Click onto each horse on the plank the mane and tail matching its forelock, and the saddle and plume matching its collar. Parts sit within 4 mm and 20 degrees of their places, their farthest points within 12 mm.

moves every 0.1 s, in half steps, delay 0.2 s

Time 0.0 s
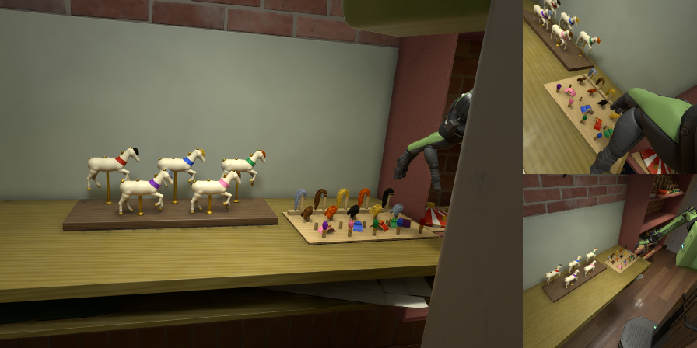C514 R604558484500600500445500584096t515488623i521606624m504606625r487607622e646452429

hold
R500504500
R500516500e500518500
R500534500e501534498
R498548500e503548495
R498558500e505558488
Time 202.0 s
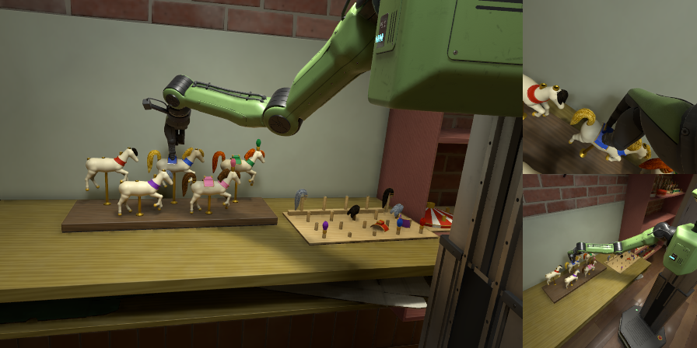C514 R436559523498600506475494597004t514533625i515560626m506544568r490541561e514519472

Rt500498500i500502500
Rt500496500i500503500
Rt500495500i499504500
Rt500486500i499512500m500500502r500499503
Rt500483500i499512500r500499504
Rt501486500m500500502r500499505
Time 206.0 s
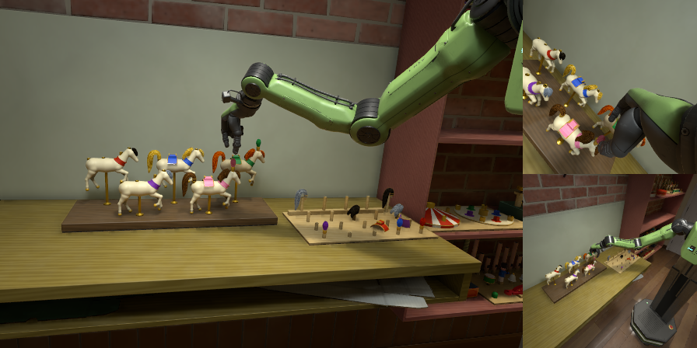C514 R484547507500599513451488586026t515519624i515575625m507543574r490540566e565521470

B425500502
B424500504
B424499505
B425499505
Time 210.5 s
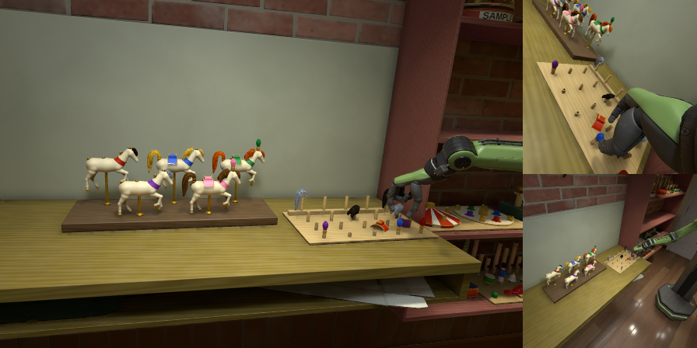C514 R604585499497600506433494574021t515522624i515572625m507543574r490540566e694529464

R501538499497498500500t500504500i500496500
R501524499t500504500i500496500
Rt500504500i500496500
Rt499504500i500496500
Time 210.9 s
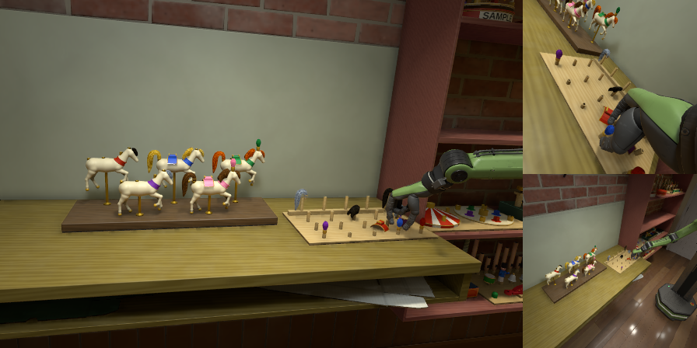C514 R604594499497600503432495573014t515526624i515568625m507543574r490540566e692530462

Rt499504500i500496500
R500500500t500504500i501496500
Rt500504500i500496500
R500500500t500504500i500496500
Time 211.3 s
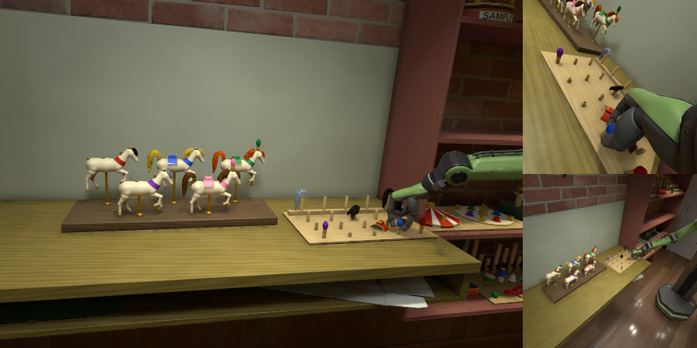C514 R604595499497600503432495573007t515531624i515563625m507543574r490540566e692530461

Rt500504500i500496500
Ri501495500
Rt500499500i500497500
Rt501505499i501496499m500500499r500500499
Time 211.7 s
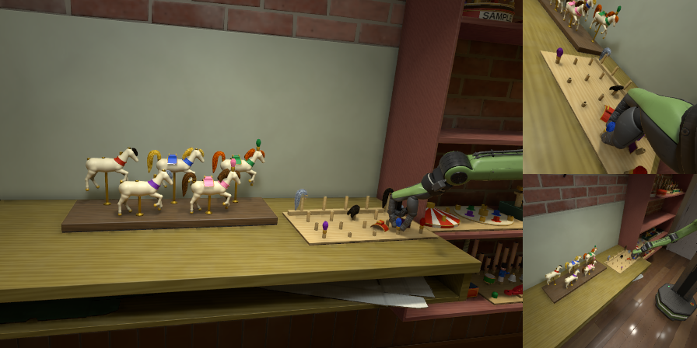C514 R604595499497600503432495573002t515535625i516559626m507543574r490540566e692530461

R500492500t501510497i501493497m500500497r500500497
R500484500t501514495i501490496
R500472500503502500500t501512496m500500497r500500497
R500462500503502500500t501512496i502489496m500500497r500500497
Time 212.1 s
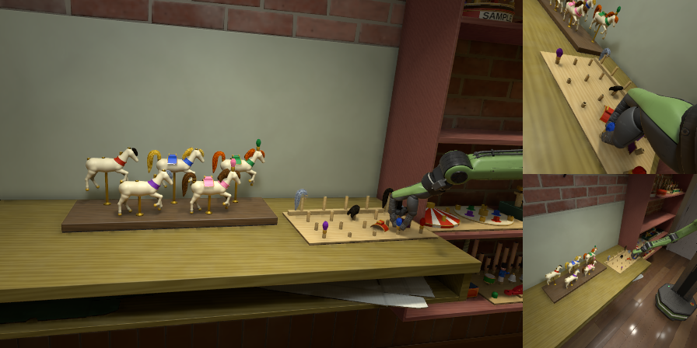C514 R604594499497600504432495573000t515536625i516557625m507543573r490540564e692530461

R494442500504502499500m500500497
R487420501504504499500m500500497r500500497
R476404506503506497500
R468400510502508496500m500500497r500501497
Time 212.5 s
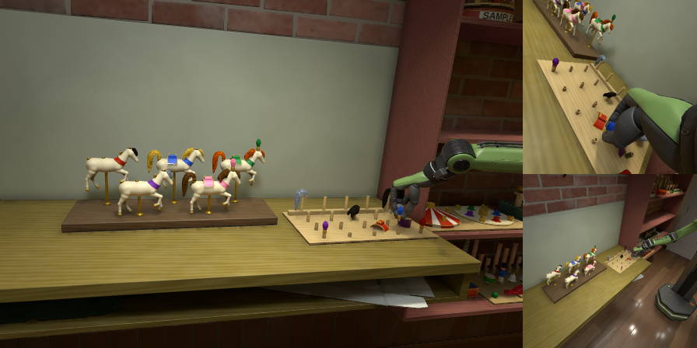C514 R603584499497600506433494574000t515536624i516557625m507543569r490540561e694529463

R461398511500508497500
R463396513499506499500m500500497r500501498
R464398514497506500500
R467402514497506503500m500501498r500501499
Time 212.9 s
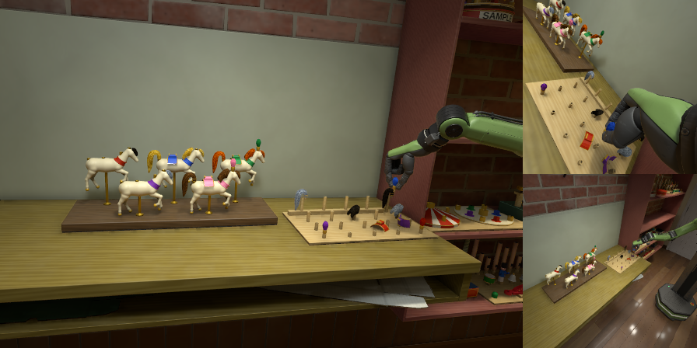C514 R596563501499600507437494577000t515536624i516557625m507544566r490541558e687523465

R471420510497504503500
R480440508498502504500
R488468505m500501499r500501499
R497488503
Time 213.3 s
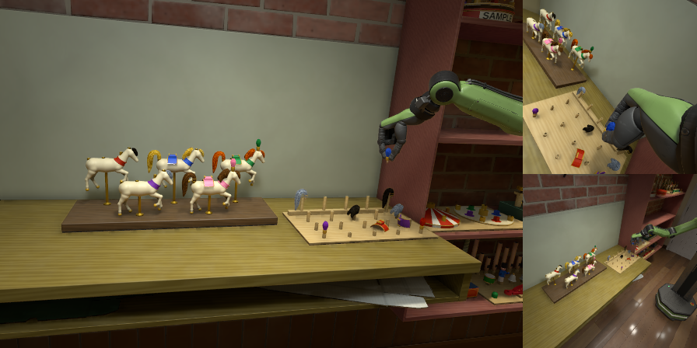C514 R590544504498600505440495580000t515536624i516557625m507545564r490542557e677514466

R500498500
hold
hold
B503500500
B508500499
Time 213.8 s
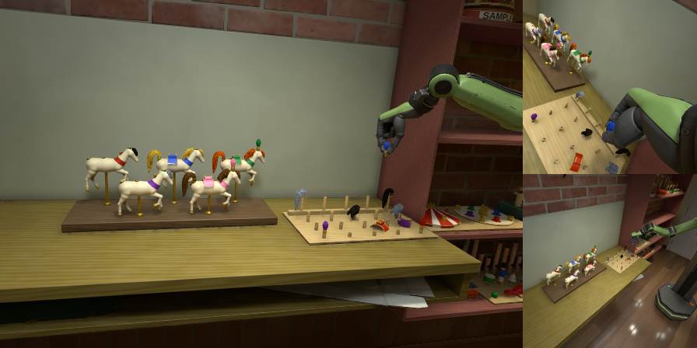C514 R589541504497600505440494580000t515536624i516557625m507545563r490543556e676512466

B516500498
B523500497
B530500496
B537500495
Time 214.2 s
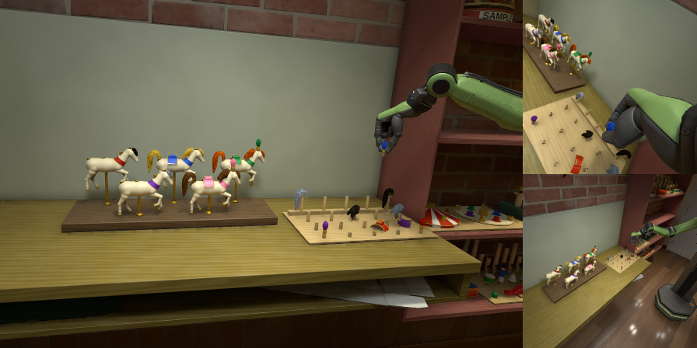C514 R586541504497600505440494580000t515536624i516557625m507545563r490543556e673512466

B544500494
B549500493
B554500493
B559499493
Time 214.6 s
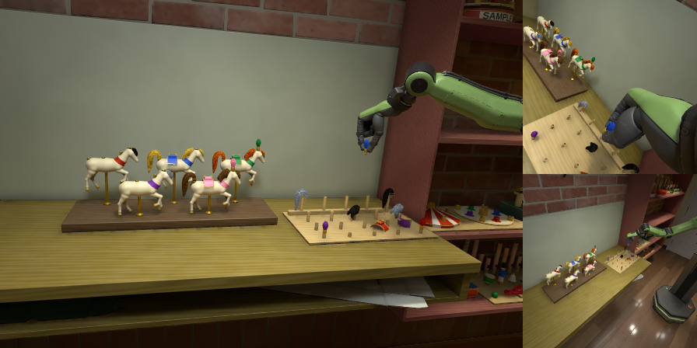C514 R573541505497600505441494580000t515536624i516557625m507545563r490543556e659512466

B564499492
B567499492
B570500493
B573499492
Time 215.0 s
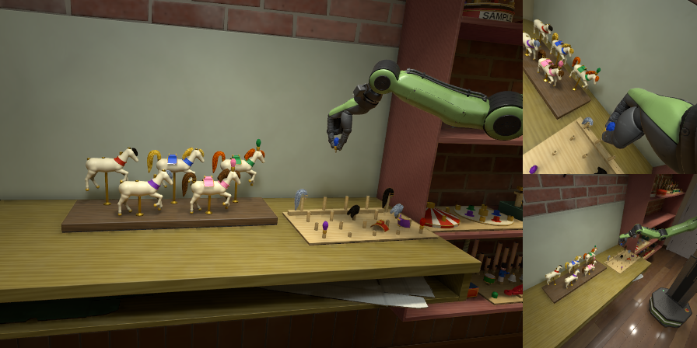C514 R551541508497600505443494582000t515536624i516557625m507545563r490543556e637512467

B574499491
B575499491
B575500493
Rt502512496 B575500492
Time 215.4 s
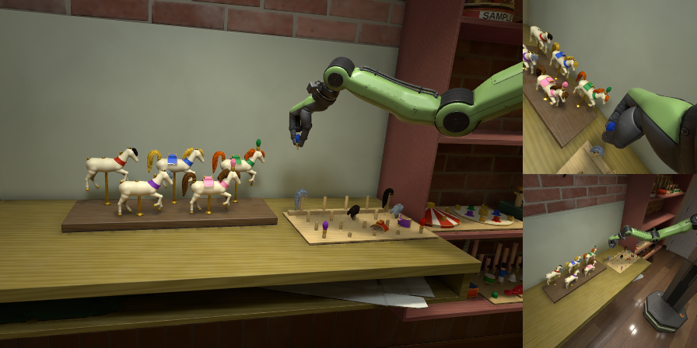C514 R524541511497600506445494583000t515536624i516557625m507545563r490543556e609512468

B573499491
B571499490
B568499492
B565500494
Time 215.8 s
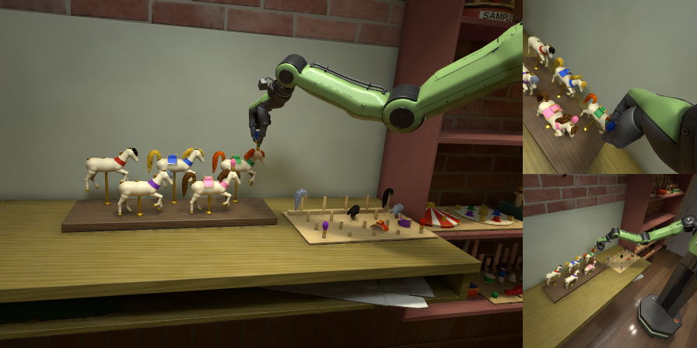C514 R499542514498600505446494584000t515536624i516557625m507545563r490543556e580512469

B561500494
B557500493
B551500493
B545500494
